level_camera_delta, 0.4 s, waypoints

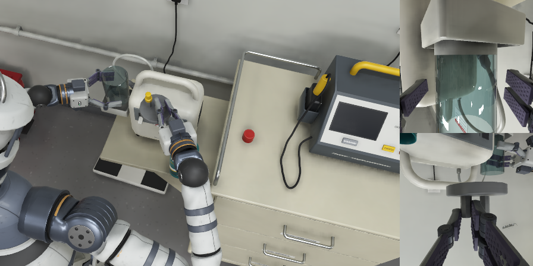R -25 792 533, -34 22 91, -94 -1 -34, 14. L -190 965 709, 93 18 32, -32 0 95, 106. Camera 1132, 8 86 50, 100 -9 0

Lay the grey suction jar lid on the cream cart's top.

R594502462500510502486 L442489480500500500500
